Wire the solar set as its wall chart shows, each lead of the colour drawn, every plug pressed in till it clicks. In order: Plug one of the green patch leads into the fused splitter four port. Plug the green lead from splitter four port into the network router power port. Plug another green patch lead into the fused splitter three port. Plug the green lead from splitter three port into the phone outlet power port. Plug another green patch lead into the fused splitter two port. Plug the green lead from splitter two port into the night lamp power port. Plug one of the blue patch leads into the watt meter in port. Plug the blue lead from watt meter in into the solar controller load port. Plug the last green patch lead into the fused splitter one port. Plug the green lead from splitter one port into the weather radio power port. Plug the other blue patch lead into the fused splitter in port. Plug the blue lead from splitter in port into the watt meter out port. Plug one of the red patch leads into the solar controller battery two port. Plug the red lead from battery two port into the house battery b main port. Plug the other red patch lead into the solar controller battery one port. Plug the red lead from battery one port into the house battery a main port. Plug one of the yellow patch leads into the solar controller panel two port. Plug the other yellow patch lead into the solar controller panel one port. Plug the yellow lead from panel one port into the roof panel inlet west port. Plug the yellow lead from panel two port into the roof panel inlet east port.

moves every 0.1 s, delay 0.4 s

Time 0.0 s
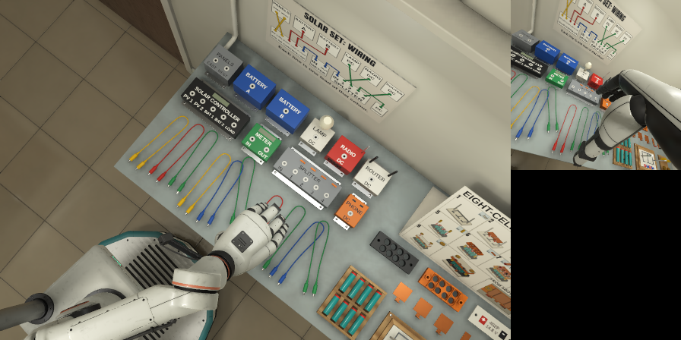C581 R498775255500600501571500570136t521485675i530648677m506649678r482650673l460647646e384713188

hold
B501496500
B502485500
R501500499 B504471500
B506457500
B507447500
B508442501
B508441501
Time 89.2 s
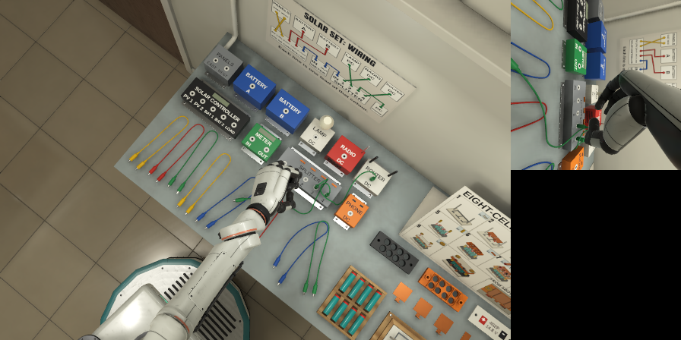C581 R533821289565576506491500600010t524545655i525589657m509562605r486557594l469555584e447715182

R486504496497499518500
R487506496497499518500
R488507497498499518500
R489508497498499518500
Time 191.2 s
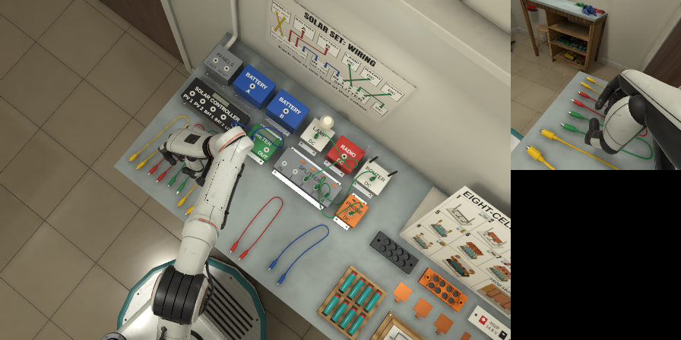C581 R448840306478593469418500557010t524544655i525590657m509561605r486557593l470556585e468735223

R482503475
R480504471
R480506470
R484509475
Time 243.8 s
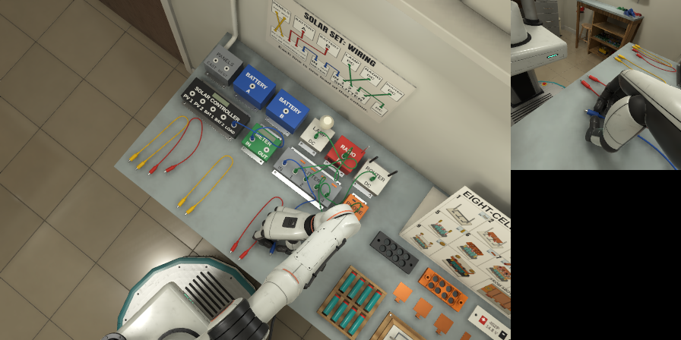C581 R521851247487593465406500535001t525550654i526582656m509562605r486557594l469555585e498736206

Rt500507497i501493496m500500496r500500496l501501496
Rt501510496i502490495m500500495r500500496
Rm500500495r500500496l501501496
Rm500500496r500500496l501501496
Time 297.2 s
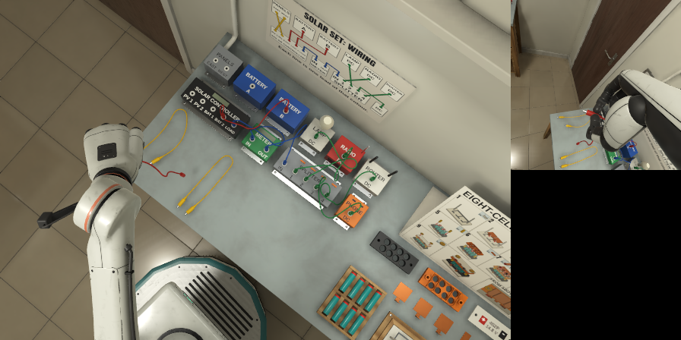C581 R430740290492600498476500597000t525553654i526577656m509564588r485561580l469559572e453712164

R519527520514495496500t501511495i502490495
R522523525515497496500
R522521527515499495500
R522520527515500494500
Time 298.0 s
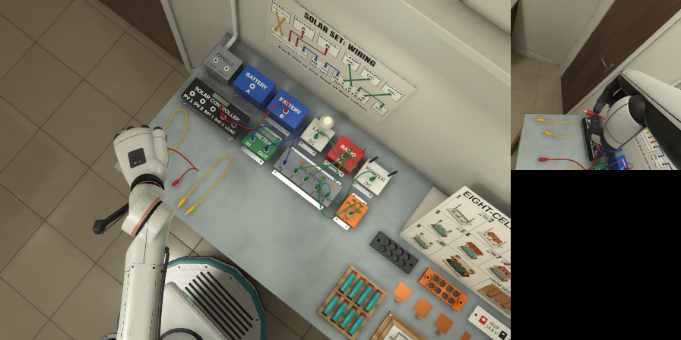C581 R440766303499597523465478591000t525553654i526577657m509564588r486561579l469559572e452713157

R520527523510505489500
R520528523509505487500
R519528523507506486500
R519528522505507485500
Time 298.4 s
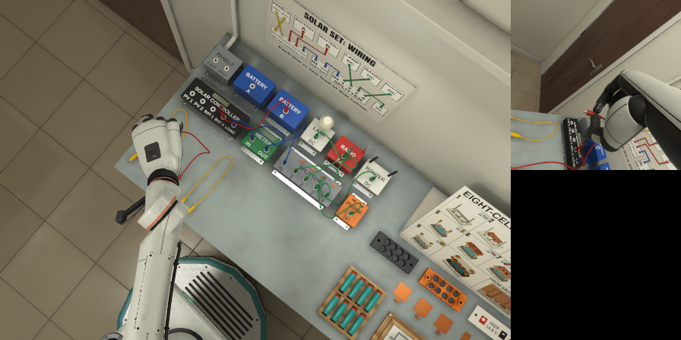C581 R450775316511591540463466587000t525553654i526577657m509564588r486561579l469559572e452712161

R518527521504507485500
R517527519502507484500
R515527519500507484500
R514526519499508484500
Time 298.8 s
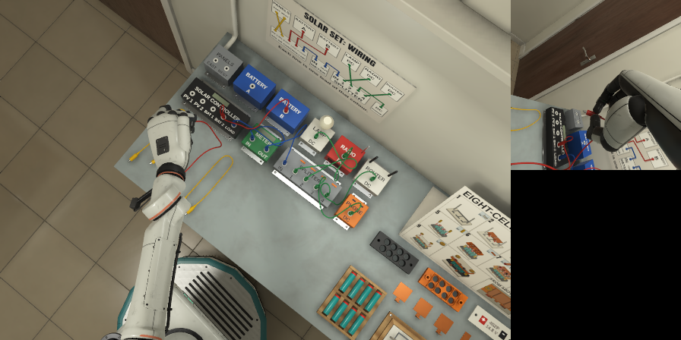C581 R460787326530582548464463585000t525553654i526577657m509564588r486561579l469559572e453712170

R513525518499507484500
R511525517499507484500
R511526517498507484500
R509525518497506484500
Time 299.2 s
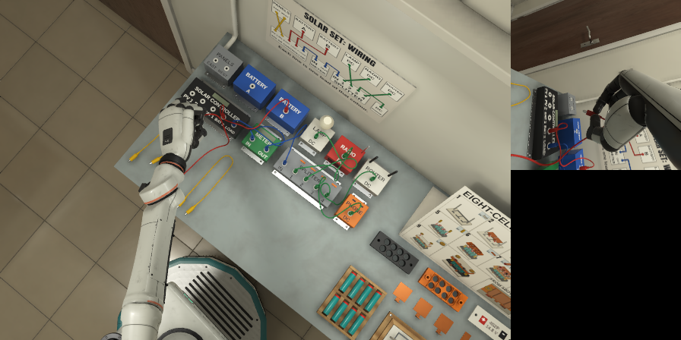C581 R469799335552572546465469588000t525553654i526577657m509564588r486561579l469559572e453714185

R507525517496506484500
R503526517495506485500
R498527516495506485500
R493527515495505485500
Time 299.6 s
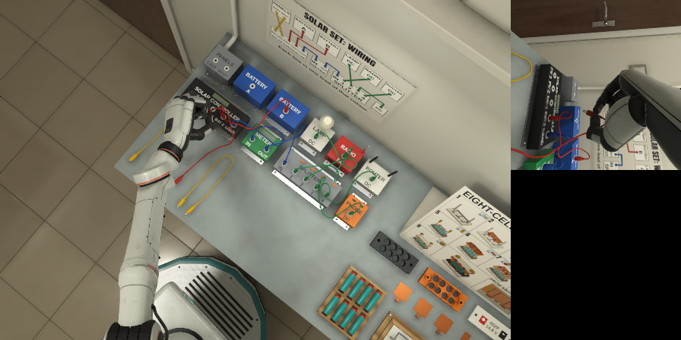C581 R476810343571560537470479593000t525553654i526577657m509564588r486561579l469559572e450720201

R490524512496503488500
R489519509498501493500
R492512506499500497500t501510495i501492496
R496505502t501506497i501495498
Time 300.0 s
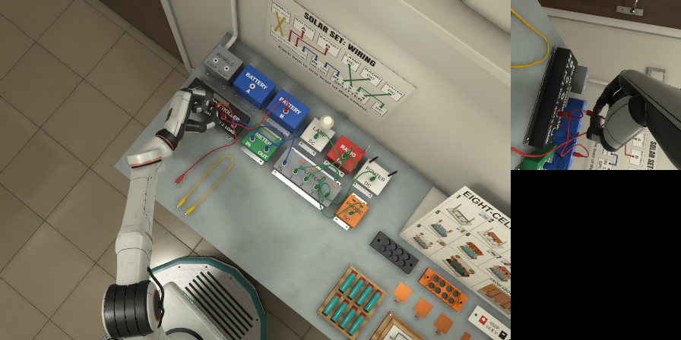C581 R479821349586545525476493597000t525553654i526577657m509564588r486561579l469559572e445730218

R499501500500499500500t501505497i501496498
R500498499
hold
hold
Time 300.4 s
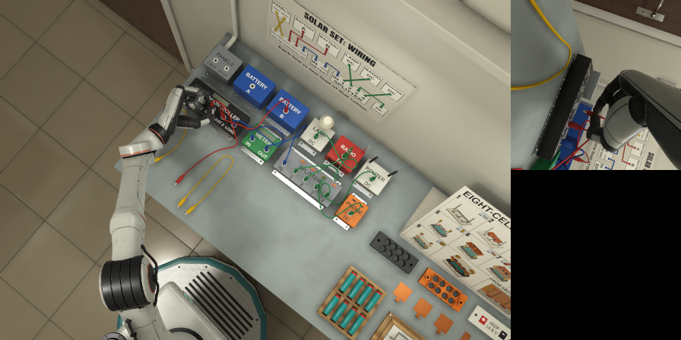C581 R475829353592535520479500598000t525553654i526577657m509564588r486561579l469559572e441739228

R500504499503500499500
R500508499505500499500
R499509499504500499500
R500505499t500507497i501494497
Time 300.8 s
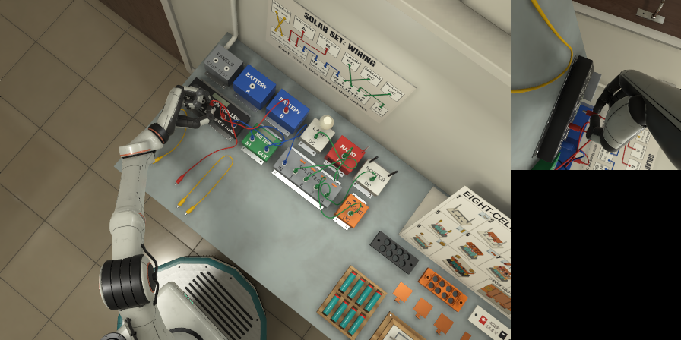C581 R475830354591535520478500598000t525552654i526578657m509564588r486561579l469559572e441739228

R500504499t500506498i501495498
R500503499t500505498
R500503499
R500503498
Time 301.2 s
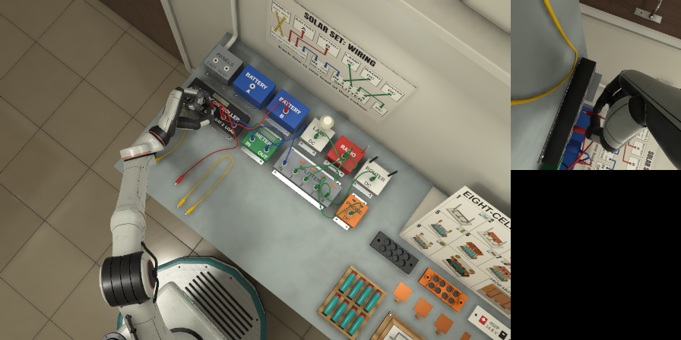C581 R475832354592533522478495598000t525552654i526578657m509564588r486561579l469559572e440741230

R500502498t501506497
Rt501507497i500494497
Rt502508496i501493496
Rt502509496i502492496
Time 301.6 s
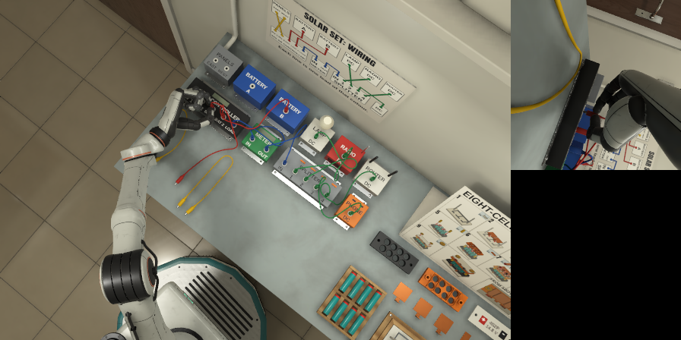C581 R475834354592533522479495598000t524553654i527578657m509564588r486561579l469559572e440742231

Rt502512494i502489494m500500501r500500501
R501502498501500501500t503519490i503483490m500500502l501500501
R501504497502500502500t504522488i504481488m500500501
R501507497502500502500i504480488r500500499
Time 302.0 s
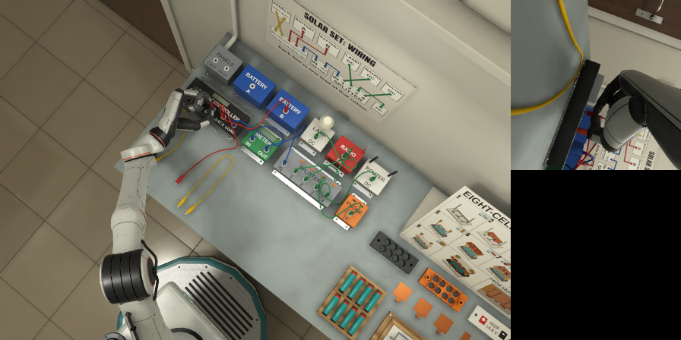C581 R475834354592533522478495598000t524553654i526578657m509564588r486561579l469559572e440742231

R500511497t504522488m500500499
R500512498l500500499
R501513498
R501512498
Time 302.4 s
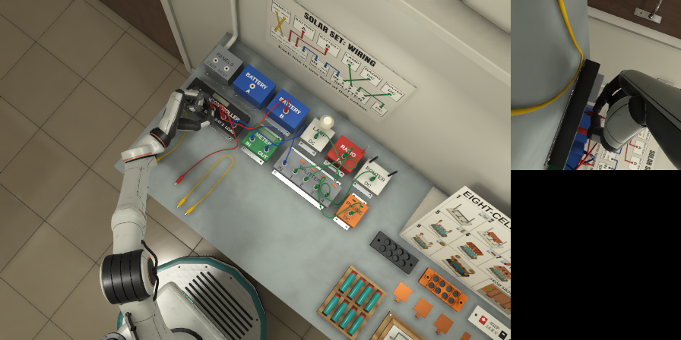C581 R475835353591534522479493597000t524553654i527577657m509564590r486561580l469559573e440742231

Ri505479486
R501504498
R501500499
R501499500
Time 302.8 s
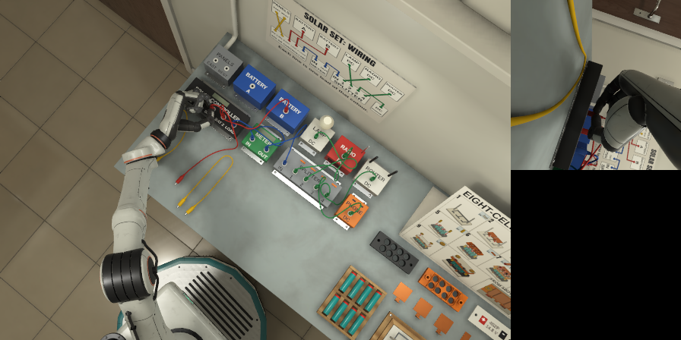C581 R475837353591534523478492597000t522554654i526578657m509564589r486561579l468559572e440743232

hold
hold
Rt502511495i502489494
R500501499t499500500i500499500
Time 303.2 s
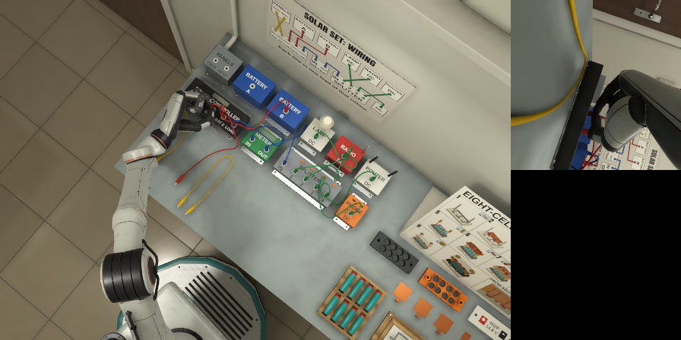C581 R475837353591534523479493597000t523554654i526577657m509564589r486561579l468559572e440743231

Rt500499500i500501500
Rt500498500i500502500
R501500499t501498500i500502500
Rt501497500i500503500
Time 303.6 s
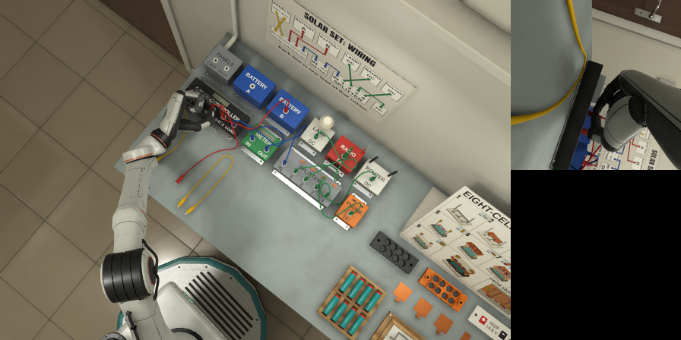C581 R475837353591534523479493597000t523553654i526577657m509564589r486561579l468559572e440743231

Rt501492500i499510499m500499506r500500504l501498504
Rm500499508r500498505
Rt501497500i499505500m500500508r500497510l501497508
Rm500500508l500499505
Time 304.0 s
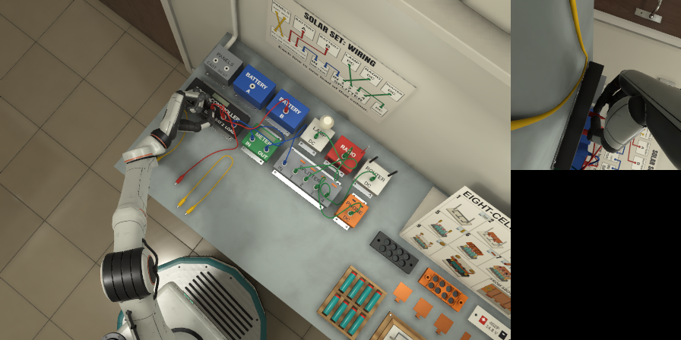C581 R475837354591534523479493597000t523551655i526580657m509564589r486561579l468559572e440743232

Rm500499507r500500505l500499503
Rm499500503r500500503l501500502
Rm499500503r500500503l501500502
Rl501500502
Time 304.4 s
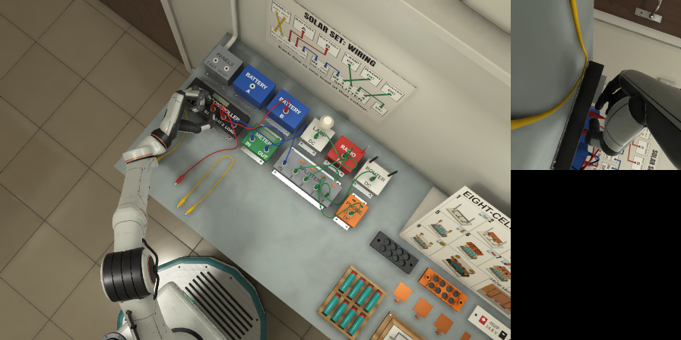C581 R475837354591534523479493597010t524544655i525589657m509563598r486558588l469556579e440743232

Rr500500502l500500502
Rm500500501l500500502
R498497498
R496495498
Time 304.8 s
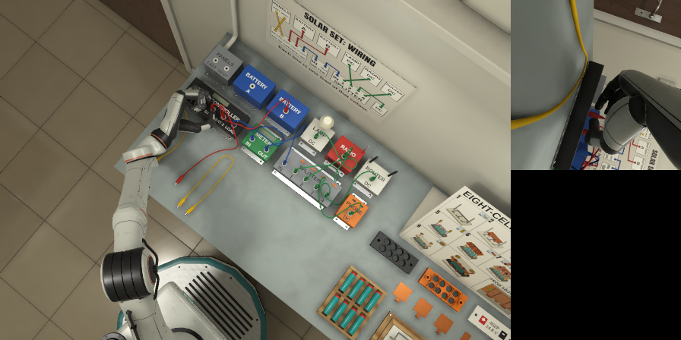C581 R475837354591534523479493597009t524545655i525589657m509562604r486558592l469556582e440743232

R493491497
R491488496
R491482496501499501500
R494475497502498504500
R497471496501496508500
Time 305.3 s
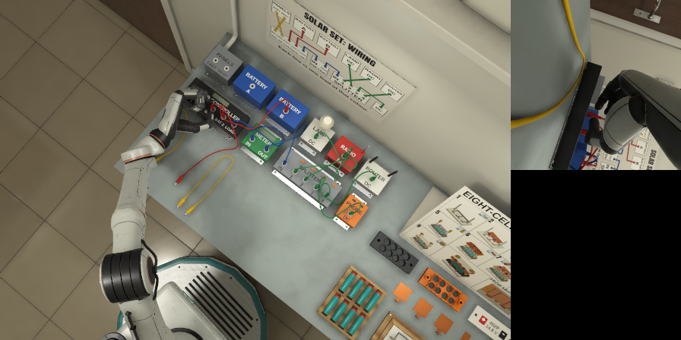C581 R474836353591534523479493597009t524545655i525589657m509561605r486558594l469556584e439743231

R499474492500493512500
R499480487498491515500
R498486482496490515500
R496490480495490515500
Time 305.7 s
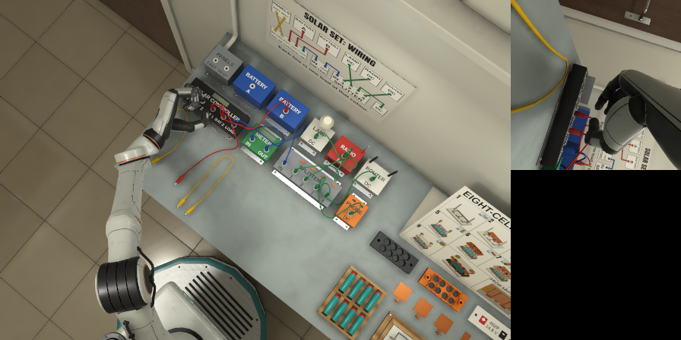C581 R470828352589537526476490597009t524545655i525589657m509561605r486558594l469556584e439738227

R496494478495491515500
R497496478494491515500
R497499478493491515500
R498499478492491515500
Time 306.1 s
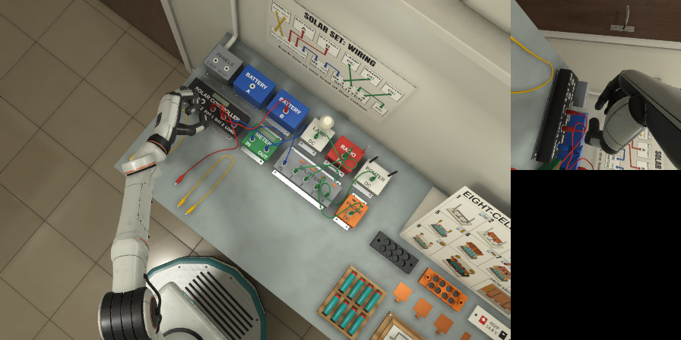C581 R468821347576555535466488593009t524545655i525589657m509561605r486558594l469556584e445726213

R498500478492492514500
R497501479492492514500
R497503479491493514500
R498504479490493514500
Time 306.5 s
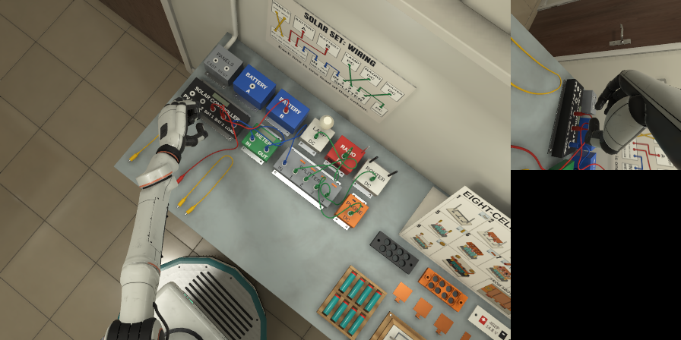C581 R465821338557572539455488589009t524545655i525589657m509561605r486558594l469556584e451719200

R499506478489493514500
R499505479489493514500
R498505480488493514500
R498506481487493514500
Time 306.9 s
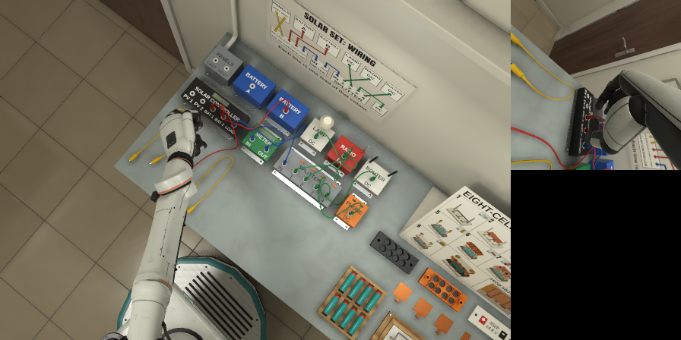C581 R462821330537586536447488584009t524545655i525589657m509561605r486558594l469556584e454717193

R498508482486493513500
R498510484486494513500
R498511486486494513500
R499512488485494513500
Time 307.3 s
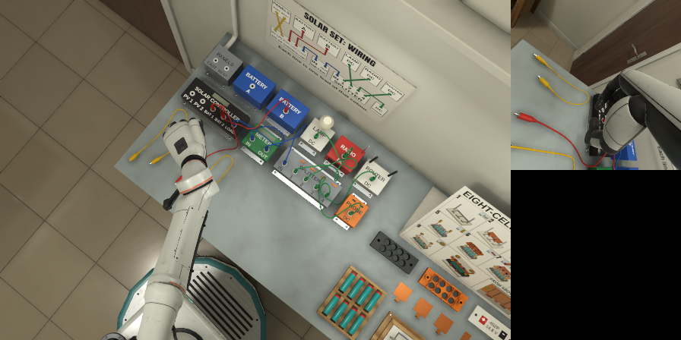C581 R460824321516596524440491579009t524545655i525589657m509561605r486558594l469556584e457716192

R500514489484494512500
R500516491485495512500
R500517493485495512500
R499518494486496511500
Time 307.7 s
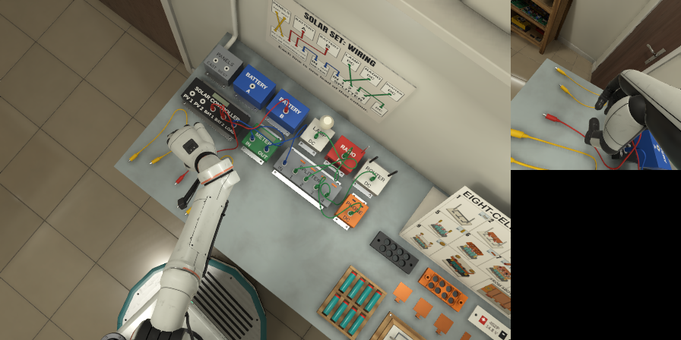C581 R458828313497600505433494574009t524545655i525589657m509561605r486558594l469556584e461719199

R499519494488497509500
R499515494491498506500
hold
hold
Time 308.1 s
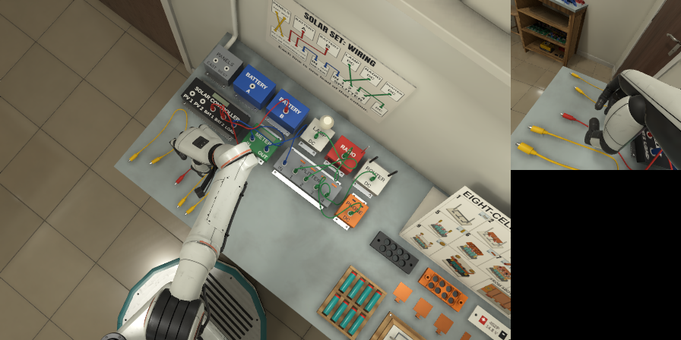C581 R457835309481597483428498569009t524545655i525589657m509561605r486558594l469556584e467727212

hold
hold
R495502494
R490504489500499500500
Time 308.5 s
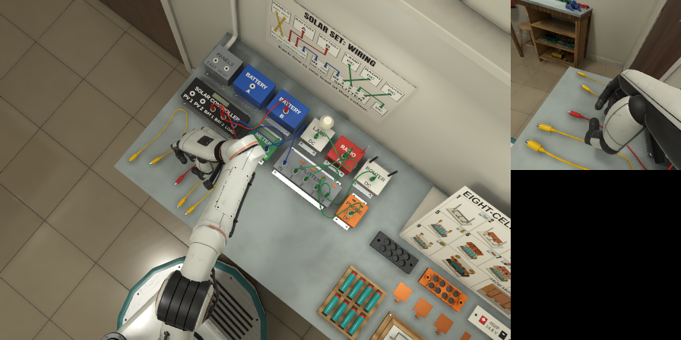C581 R456840307475593472426500568009t524545655i525589657m509561605r486558594l469556584e471733220

R486506484
R486507484500499500500
R488511487
R492516491500499500500
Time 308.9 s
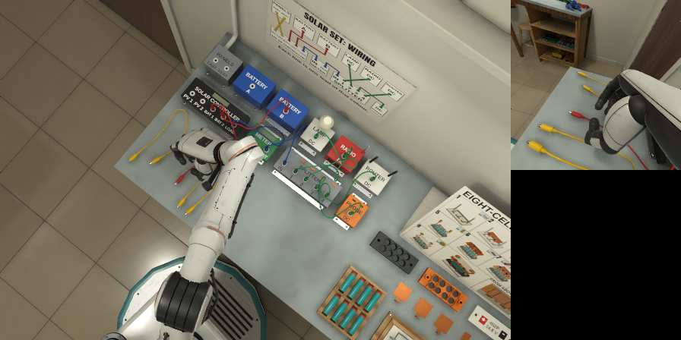C581 R455840305475593472426500568009t524545655i525589657m509561605r486558594l469556584e471733219

R496515494
R499512497
R500508498
R500505499
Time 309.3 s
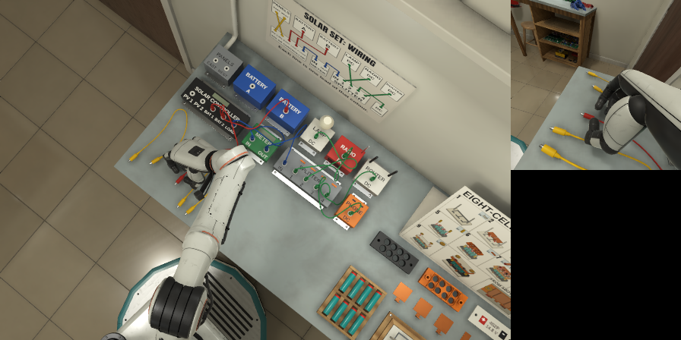C581 R449845300475593472426500567009t524545655i525589657m509561605r486558594l469556584e468730217

hold
hold
Rt500502500i500497500
Rt500505500i500495500
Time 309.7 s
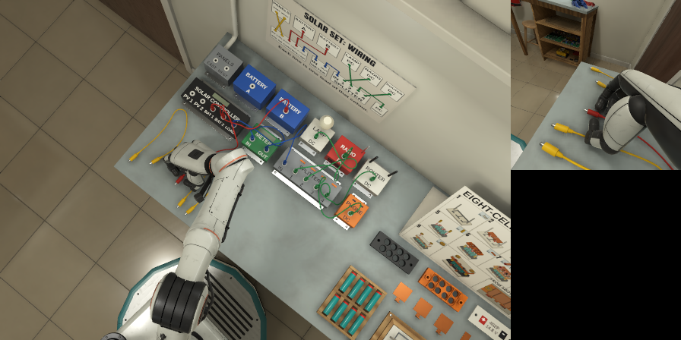C581 R449850299475593472425500566009t524545655i525589657m509561605r486558594l469556584e469732219

hold
Ri501495500
Rt500502500i501495500
Rt500502500
Rt499503500i500495500
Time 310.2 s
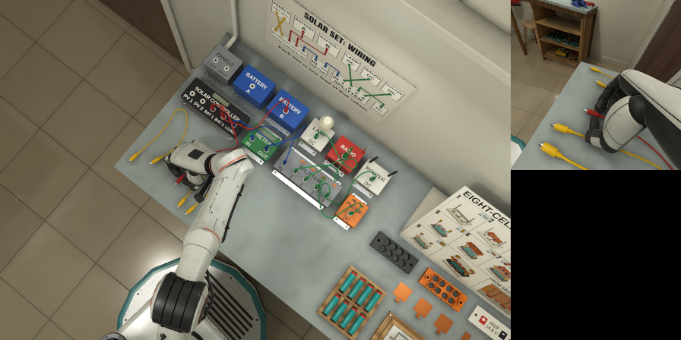C581 R449850299475593472425500566004t525548654i525585656m509561605r486558594l469556584e469732219

Rt499503500i500495500
Rt500500499i500499499
Rt501504498i501496497m500500497r500500497l501500498
Rt501508496i501492495m500500495r500500496l501501496
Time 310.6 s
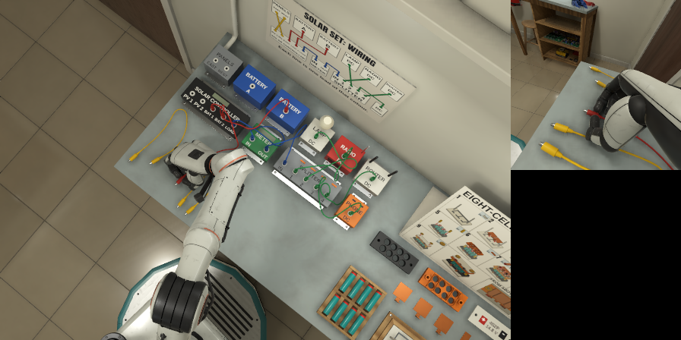C581 R449850299475593472425500566000t525551654i526581657m509562605r486558594l469556584e469732219

Rt501510496i501491495r500500496
Rt501507498i501494498m500500495r500500496l501501496
R500500499t500504499i500497499m500500496r500500496l501501497
Rm500500496r500500496l500501497
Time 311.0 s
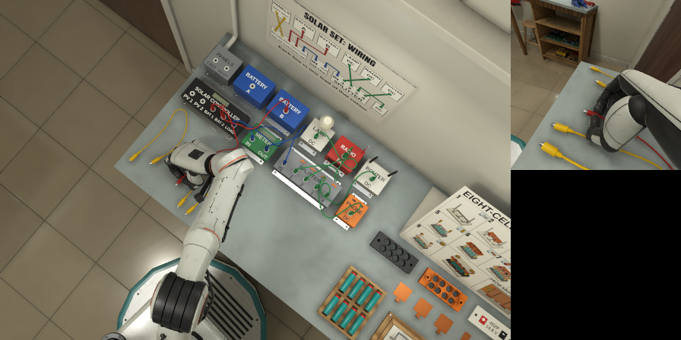C581 R449850299475593472425500566000t525552654i526579656m509562603r486558592l470556583e469732219

Ri501496498m500500496r500501496l500501497
R500499498501500500500t500503499i500498499m500500496r500501496l500501497
R500492498503500499500m500501499r499502498l500500499
R499484497505500497500m500501502r499501501l500499502
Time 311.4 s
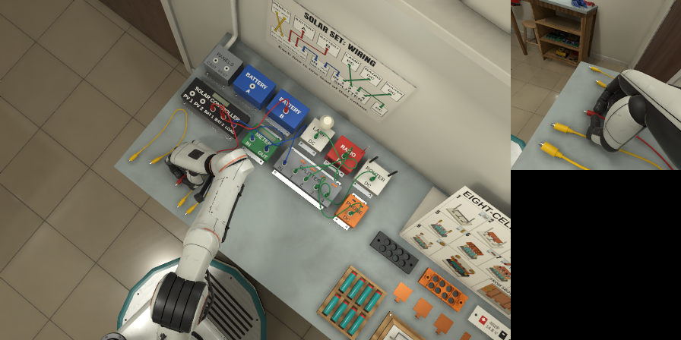C581 R449850299475593472425500566000t525552654i526578656m509562597r486558587l470558578e469732219

R498475497509501495500i501496499
R498469497513501492500t501503499m500501500r500501500l501500500
R502466499515502490500t501504498i501495498m500500498r500501498
R505468503515503490500t501506498i501495498m500500498l500500498
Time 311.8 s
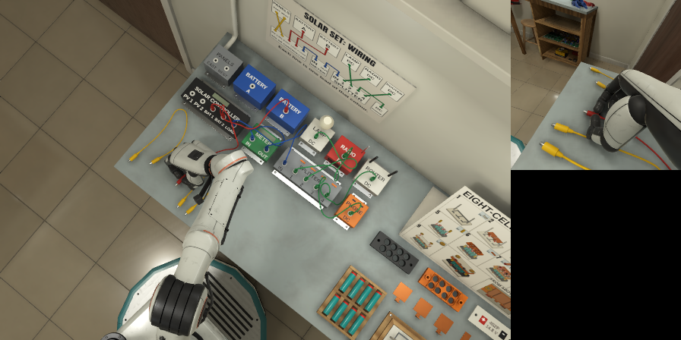C581 R449849299476594474425499566000t525553654i526579656m509562593r486559583l469558575e468731218

R509471508515503490500i501494497l500500499
R512473512515504489500t501507497
R514475515515505489500t501508496i501493496
R516477518515505489500i501492496
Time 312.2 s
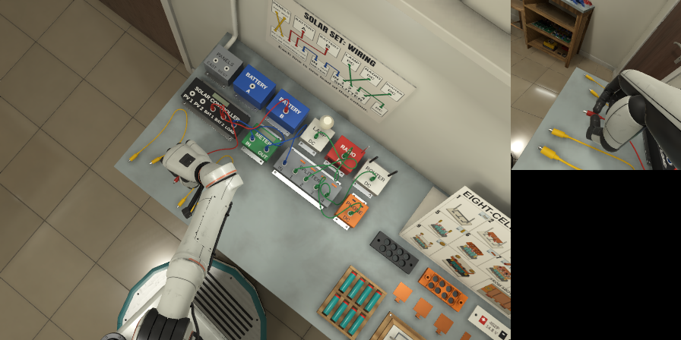C581 R449836300488599494427495568000t525552654i526578656m509563593r486560583l470558576e463721203

R518479520514505488500t500509496r500500499
R520478523514506487500t501510496i502491496m500500499l501500499
R521479524513507487500
R522480525513507487500t501511495i502489494m500501498r500501498l500501499
